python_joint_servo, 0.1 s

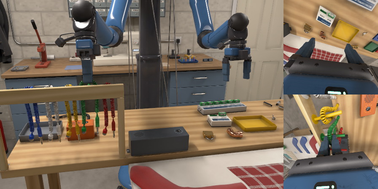R joints 30 41 77 7 -99 -104, 643 -508 278, 33 -5 -94, -91 24 -33, 13. L joints -12 32 84 -2 -108 11, 629 109 226, 14 0 -99, 0 100 0, 94. Torso joints 845. Base. Camera 1419 -595 498, -89 31 -34, 33 94 0
right.servo_j([0.524, 0.707, 1.336, 0.127, -1.723, -1.809])
right.gripper.move(0.013)
left.servo_j([-0.205, 0.564, 1.460, -0.033, -1.885, 0.192])
left.gripper.move(0.094)
torso.move(0.845)
base.move(0.000, 0.000, 0.000)

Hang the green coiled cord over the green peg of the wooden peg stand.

right.servo_j([0.517, 0.722, 1.289, 0.116, -1.695, -1.810])
right.gripper.move(0.023)
